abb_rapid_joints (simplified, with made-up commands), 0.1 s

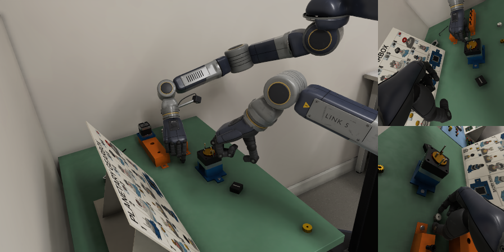R joints 57 71 -90 49 114 -75 -91, 529 -364 16, 0 0 -100, 26 97 0, 14, tips 15 26 124, 15 67 125, 6 44 74, -10 40 66, -22 39 60. L joints 17 73 -71 87 65 -70 10, 509 -59 171, 0 0 -100, -57 82 0, 27, tips 16 -18 107, 16 -76 108, 6 -44 74, -10 -40 66, -22 -39 60. Torso joints 559. Base. Camera 846 462 607, -35 -81 -47, -90 44 -9
T_ROB_R: MoveAbsJ [57.4,71.3,-90.0,49.1,113.5,-75.1,-91.0], v10, fine, tool0;
T_ROB_R: g_MoveTo 14.0;
T_ROB_R: Set_thumb [14.9,26.1,124.4];
T_ROB_R: Set_index [15.0,66.7,125.4];
T_ROB_R: Set_middle [6.4,43.6,74.5];
T_ROB_R: Set_ring [-9.6,40.0,66.4];
T_ROB_R: Set_little [-21.5,39.3,59.5];
T_ROB_L: MoveAbsJ [16.6,72.9,-71.3,87.0,64.8,-70.2,9.8], v10, fine, tool0;
T_ROB_L: g_MoveTo 27.0;
T_ROB_L: Set_thumb [15.9,-17.7,106.7];
T_ROB_L: Set_index [16.3,-75.6,107.8];
T_ROB_L: Set_middle [6.3,-43.8,73.9];
T_ROB_L: Set_ring [-10.1,-40.0,65.9];
T_ROB_L: Set_little [-21.7,-38.7,59.7];
Set_torso [559.2];
Set_base [0.0,0.0,0.0];

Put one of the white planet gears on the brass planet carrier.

T_ROB_R: MoveAbsJ [57.4,71.3,-90.0,49.2,113.6,-75.2,-90.9], v10, fine, tool0;
T_ROB_R: g_MoveTo 12.7;
T_ROB_R: Set_thumb [15.0,28.6,124.4];
T_ROB_R: Set_index [14.9,65.0,125.4];
T_ROB_R: Set_middle [6.3,43.5,74.5];
T_ROB_R: Set_ring [-9.6,40.0,66.5];
T_ROB_R: Set_little [-20.5,38.8,59.5];
T_ROB_L: g_MoveTo 27.1;
T_ROB_L: Set_thumb [15.9,-17.6,106.7];
T_ROB_L: Set_middle [6.3,-43.8,74.0];
T_ROB_L: Set_ring [-10.2,-40.1,65.7];
T_ROB_L: Set_little [-21.4,-38.7,59.8];
